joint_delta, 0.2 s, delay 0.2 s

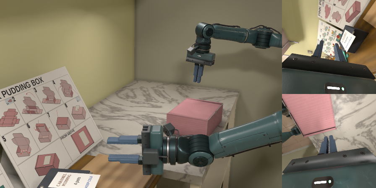R joints 92 24 -83 72 85 -95 -38, 572 -126 169, 9 0 -100, 99 -7 9, 5. L joints 90 80 -117 77 -56 -26 66, 589 631 169, 96 28 -5, -4 -3 -100, 35. Torso joints 366. Base. Camera 223 1343 549, 37 -88 -29, -92 -39 1

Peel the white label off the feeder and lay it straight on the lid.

R500499500499500500499495 L468482498479474475541497 B500500500
